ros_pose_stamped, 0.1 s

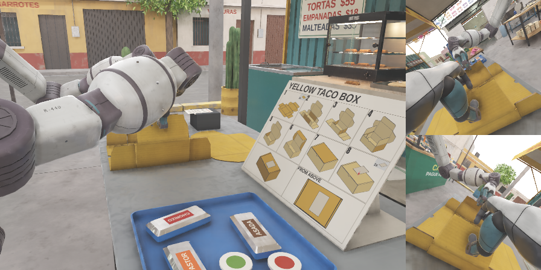R 668 -97 138, 1 33 -94, 1 94 33, 17, tips 24 32 136, 25 85 137, 9 54 87. L 676 98 139, -1 -33 -94, 2 94 -33, 20, tips 24 -30 136, 25 -86 137, 9 -54 87. Base. Camera 465 -1042 374, 33 90 -28, 94 -35 0
right_pose: {position: {x: 0.6685, y: -0.0975, z: 0.1384}, orientation: {x: 0.007, y: 0.986, z: 0.168, w: 0.004}}
right_gripper: {position: 0.0173}
right_thumb: {thumb_x: 0.0245, thumb_y: 0.0316, thumb_z: 0.1355}
right_index: {index_x: 0.0253, index_y: 0.0848, index_z: 0.1371}
right_middle: {middle_x: 0.0089, middle_y: 0.0538, middle_z: 0.0873}
left_pose: {position: {x: 0.6758, y: 0.0981, z: 0.1390}, orientation: {x: -0.009, y: -0.986, z: 0.169, w: 0.003}}
left_gripper: {position: 0.0198}
left_thumb: {thumb_x: 0.0238, thumb_y: -0.0296, thumb_z: 0.1361}
left_index: {index_x: 0.0248, index_y: -0.0861, index_z: 0.1375}
left_middle: {middle_x: 0.0085, middle_y: -0.0536, middle_z: 0.0874}
base: {forward: 0.0000, left: 0.0000, turn_left: 0.000}

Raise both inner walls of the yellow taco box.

right_pose: {position: {x: 0.6683, y: -0.1162, z: 0.1372}, orientation: {x: 0.006, y: 0.989, z: 0.149, w: 0.006}}
right_gripper: {position: 0.0294}
right_thumb: {thumb_x: 0.0245, thumb_y: 0.0206, thumb_z: 0.1335}
right_index: {index_x: 0.0243, index_y: 0.0918, index_z: 0.1351}
right_middle: {middle_x: 0.0089, middle_y: 0.0547, middle_z: 0.0933}
left_pose: {position: {x: 0.6762, y: 0.1168, z: 0.1388}, orientation: {x: -0.009, y: -0.989, z: 0.151, w: 0.001}}
left_gripper: {position: 0.0303}
left_thumb: {thumb_x: 0.0248, thumb_y: -0.0206, thumb_z: 0.1321}
left_index: {index_x: 0.0248, index_y: -0.0931, index_z: 0.1355}
left_middle: {middle_x: 0.0085, middle_y: -0.0544, middle_z: 0.0934}
base: {forward: 0.0001, left: 0.0000, turn_left: 0.000}
